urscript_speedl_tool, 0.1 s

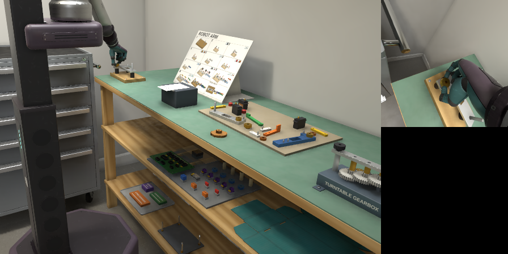R -389 392 1920, 0 100 0, 34 0 94, 12, tips 13 28 107, 18 64 109, 6 45 63, -10 43 56, -22 42 51. Base. Camera 1301, 1 36 93, 100 -4 0

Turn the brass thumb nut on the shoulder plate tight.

speedl(in_tool([0.000, 0.000, 0.000, 0.00, 0.00, 0.00]), a=5)
rq_move(255)
set_thumb([-0.041, -0.091, 0.061])
set_index([-0.024, 0.089, 0.070])
set_middle([0.000, 0.000, 0.000])
set_ring([0.000, 0.000, 0.000])
set_little([0.000, 0.000, 0.000])
set_base([0.000, 0.000, 0.00])
